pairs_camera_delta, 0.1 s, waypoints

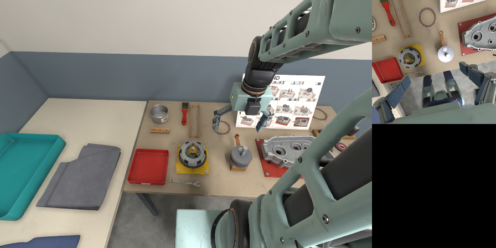R 182 19 578, 0 63 77, 100 2 -1, 138. Base. Camera 753, 0 -63 -77

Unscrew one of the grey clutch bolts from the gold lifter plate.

position x=+0 y=+0 z=+0 | base forward=+2 left=+12 turn_left=-0.2
